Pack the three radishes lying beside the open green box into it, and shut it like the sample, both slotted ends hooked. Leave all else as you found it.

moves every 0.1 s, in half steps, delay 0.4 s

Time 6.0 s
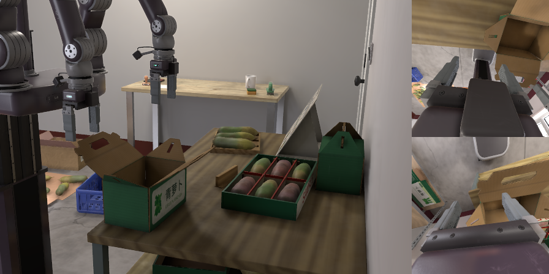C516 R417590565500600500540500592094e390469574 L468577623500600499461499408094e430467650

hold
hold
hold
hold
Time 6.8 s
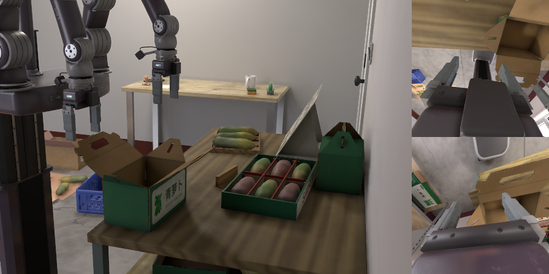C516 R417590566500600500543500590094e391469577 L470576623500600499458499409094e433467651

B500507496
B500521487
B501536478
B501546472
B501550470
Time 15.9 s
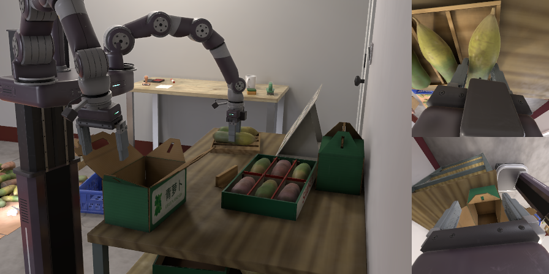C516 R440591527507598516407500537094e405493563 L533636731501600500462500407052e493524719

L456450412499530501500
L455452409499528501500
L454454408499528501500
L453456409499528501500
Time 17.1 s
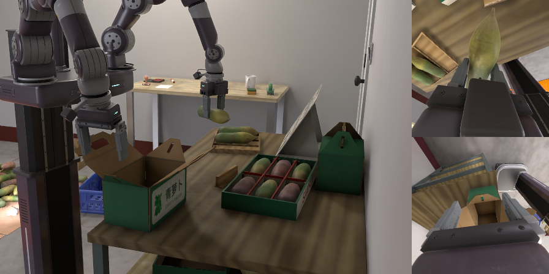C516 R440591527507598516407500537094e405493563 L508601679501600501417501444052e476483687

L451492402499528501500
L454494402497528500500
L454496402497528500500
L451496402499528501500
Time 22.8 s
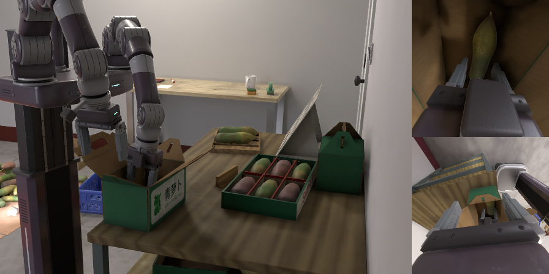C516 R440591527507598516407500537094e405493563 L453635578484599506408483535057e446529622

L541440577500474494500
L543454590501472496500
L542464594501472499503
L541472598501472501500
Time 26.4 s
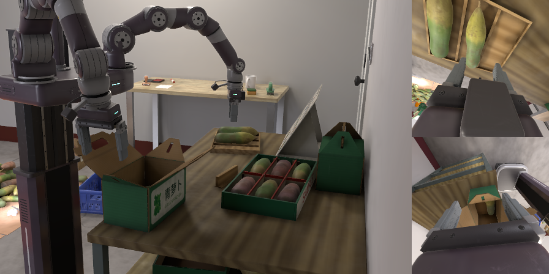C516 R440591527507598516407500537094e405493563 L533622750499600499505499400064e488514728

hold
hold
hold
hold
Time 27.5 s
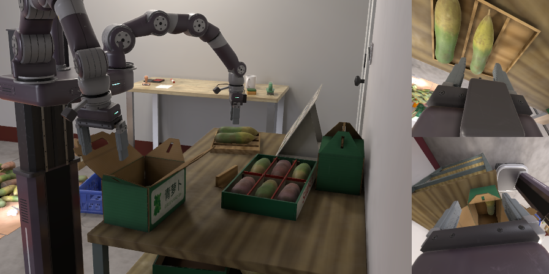C516 R440591527507598516407500537094e405493563 L535625753500600500507500400064e488520731

L499520499
L500538497
L500552497
L499554499
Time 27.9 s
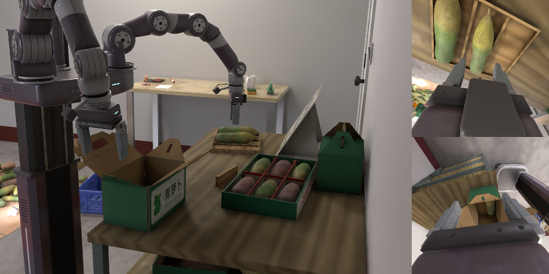C516 R440591527507598516407500537094e405493563 L534625753500600500507500400064e488520731

L497550500
L497542500
L497532500
L499518499
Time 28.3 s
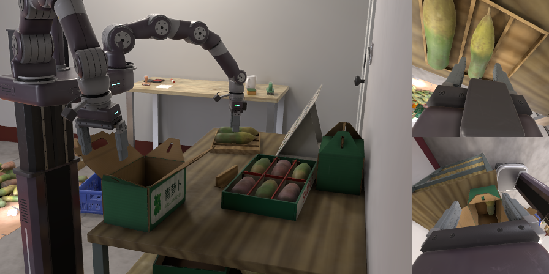C516 R440591527507598516407500537094e405493563 L535635753500600500507500400064e489528731

L499508499
hold
L497498500
L497498500500502500494
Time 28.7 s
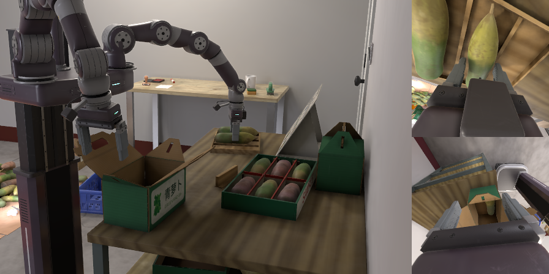C516 R440591527507598516407500537094e405493563 L535644753500600500507500400064e490537731

hold
L497498500500500500494
hold
L497498500500500500494
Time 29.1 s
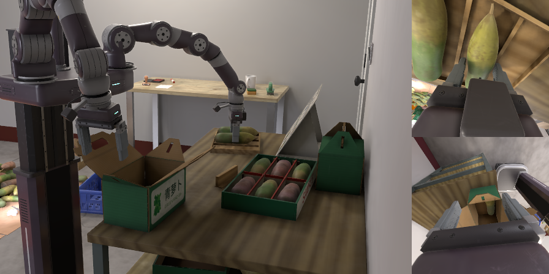C516 R440591527507598516407500537094e405493563 L535645753500600500506500400062e490539731

hold
hold
hold
L497486500
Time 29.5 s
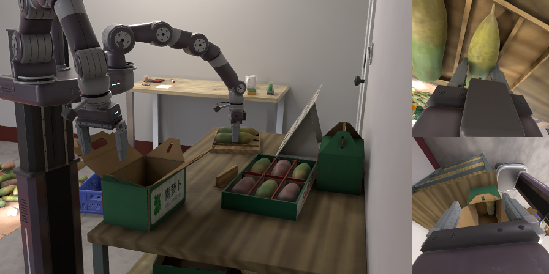C516 R440591527507598516407500537094e405493563 L535645753500600500506500400053e490539731

L497470497
L497442497500504500500
L492418490500510500500
L484412470500516500500
L474420448500522500500
L466440427499528501500
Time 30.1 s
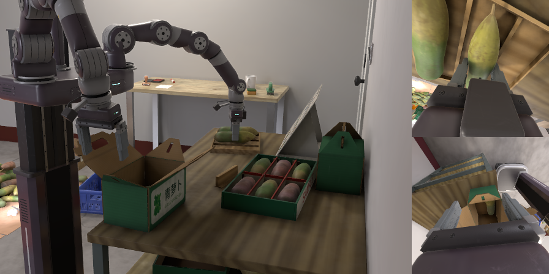C516 R440591527507598516407500537094e405493563 L535642753500600500506500400053e490536731

L460460413499530501500
L458470406499532501500
L458474403499534501500
L457474405499532501500
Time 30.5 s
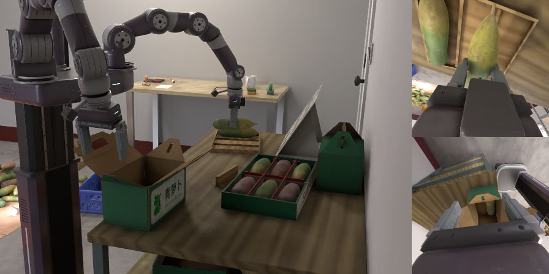C516 R440591527507598516407500537094e405493563 L532626747501600501494501400053e489516727

L457474405499532501500
L457476405497534500500
L455476403497534500500
L455474403499534501500
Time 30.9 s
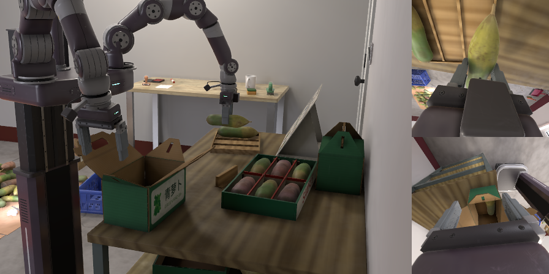C516 R440591527507598516407500537094e405493563 L524619727500600501471501404053e487503716

L457474405499534501500
L458476403499534501500
L457476405499534501500
L457476405499534501500
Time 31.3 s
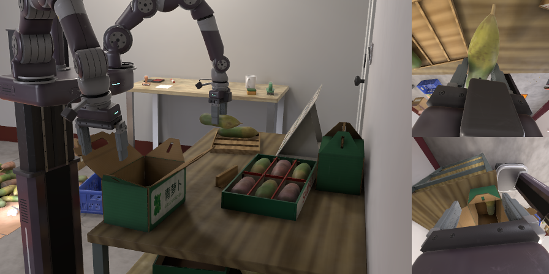C516 R440591527507598516407500537094e405493563 L515614706501600500448501415053e483494703

L457476405499534501500
L457476405497532500500
L458474406497532500500
L458476406499532501500
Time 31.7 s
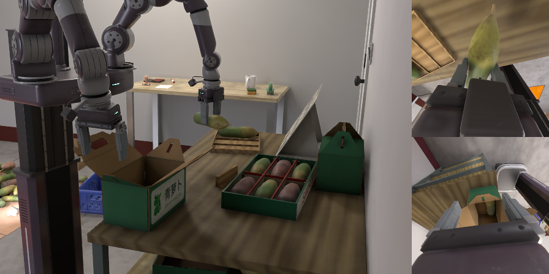C516 R440591527507598516407500537094e405493563 L506609685500600501428501430053e478487689

L458478406499532501500
L457480405499532501500
L457482405499530501500
L458484403499530501500
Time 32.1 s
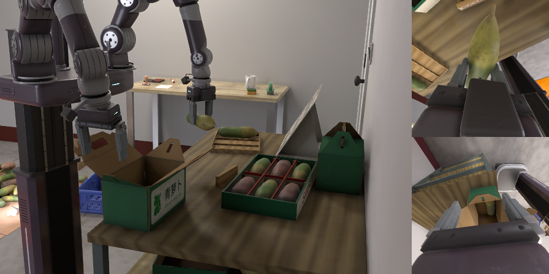C516 R440591527507598516407500537094e405493563 L498605667501600501415501448053e470482675

L458486403497528500500
L457490405497528500500
L457490405499528501500
L459492404499528501500
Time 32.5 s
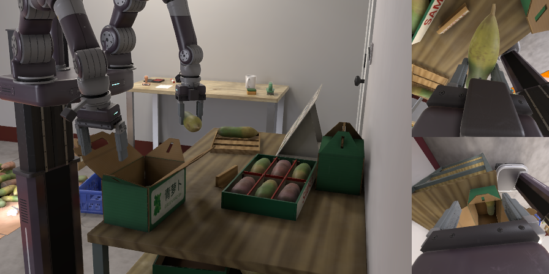C516 R440591527507598516407500537094e405493563 L488600643500600501404501472053e462480663

L459494404497528500500
L458496403497528500500
L458498403499528501500
L461508403499528501500
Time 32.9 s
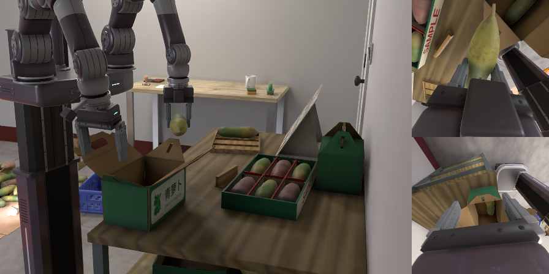C516 R440591527507598516407500537094e405493563 L478598622500600501400500493053e455482652

L467522406497526500500
L473536411497524500500
L477542418497522500500
L484538437497518500500
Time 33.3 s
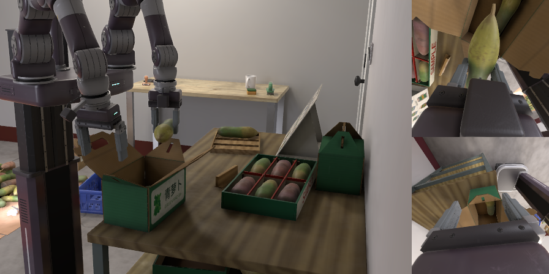C516 R440591527507598516407500537094e405493563 L471598604500600501401500512053e448487641

L489526458497512500500
L493512481
L496502496499502499500
hold
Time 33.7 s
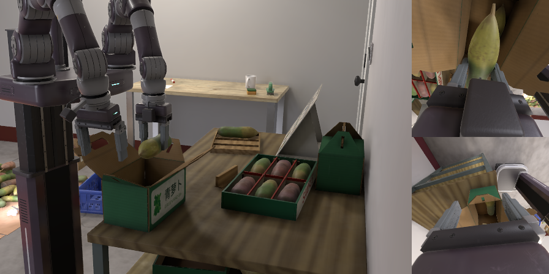C516 R440591527507598516407500537094e405493563 L463605581500600501405499532053e445501629

hold
hold
hold
L502496504
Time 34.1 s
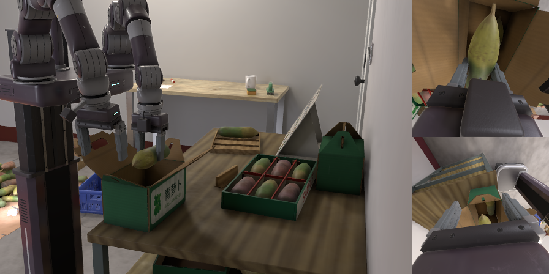C516 R440591527507598516407500537094e405493564 L462609575500600500407500538053e444507626

L503496505
hold
L499498504
hold
hold
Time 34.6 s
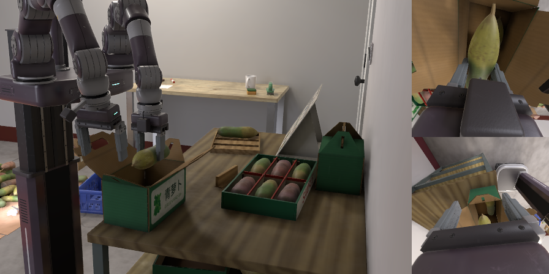C516 R440591527507598516407500537094e405493563 L462609575500600500407500538053e444507626

L500508503497500495500
L504520501495500488500
L506536503492500479500
L507548501489500471500
L507556498487500470500
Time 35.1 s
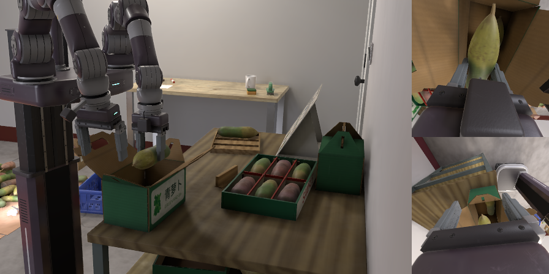C516 R440591527507598516407500537094e405493563 L462609575500600500407500538053e444507626

L508560497487500472500
L508564497489500479500
L507566498494500486500
Re501504499 L507562498497500492500e498560487
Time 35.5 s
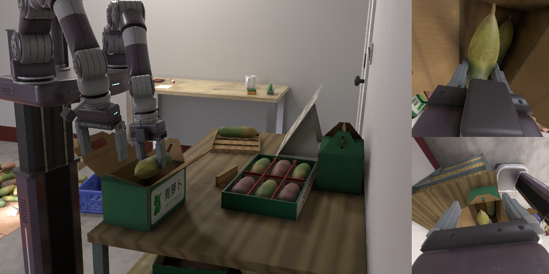C516 R440591527507598516407500537094e405493564 L464617575515599495409516537053e441510625

L506556500
L504548501497500497500
L503538503
L500524503
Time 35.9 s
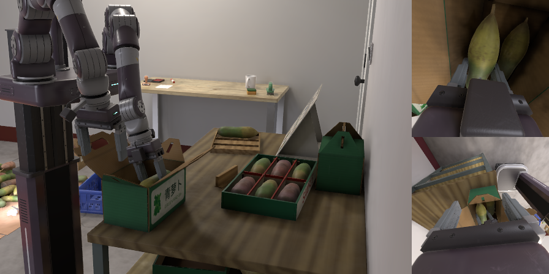C516 R440591527507598516407500537094e405493563 L465632574530595488412532536053e438522623

L497514503500500500510
L499514504501500499505
L502516504
hold
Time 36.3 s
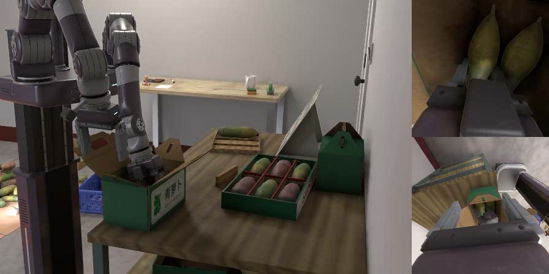C516 R440591527507598516407500537094e405493564 L467644573532594487413534535053e438533621

L500498503
hold
hold
hold
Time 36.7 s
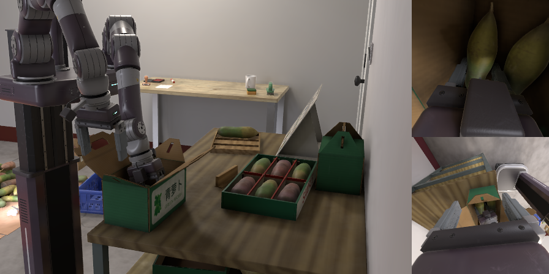C516 R440591527507598516407500537094e405493563 L467646573531594487413533535058e439535621

hold
L497486503
L493468505
L490446508502498504500
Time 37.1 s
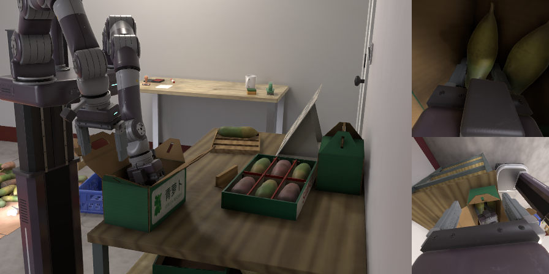C516 R440591527507598516407500537094e405493564 L467646573531594487413534535058e438535621

L488430511503496511500
L485416511508492521500
L484412515513490528500
L485408519513488530500
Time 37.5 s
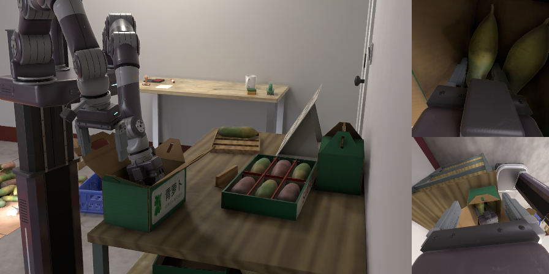C516 R440591527507598516407500537094e405493564 L466643573532594487413534535058e438532621

L490408532513486530503
L503418554510482522500
L514430574506478514500
L523446591505478507500
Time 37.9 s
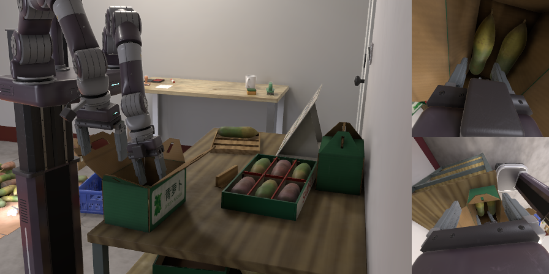C516 R440591527507598516407500537094e405493564 L464628575522597492408524533058e440516622

L529458596503478500503
L534468600503478497500
L535478601505476497500
L537488603505476497500
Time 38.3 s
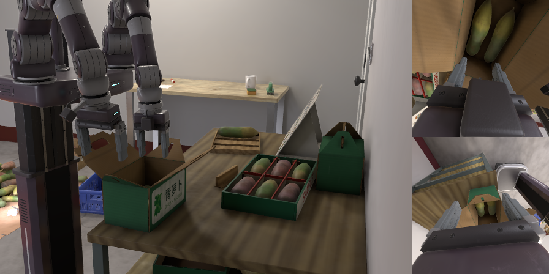C516 R440591527507598516407500537094e405493564 L464608585504600501402504520061e445499630

L538496604504476496500
L541504604504474496500
L540510603504474496500
L540512603504474496500
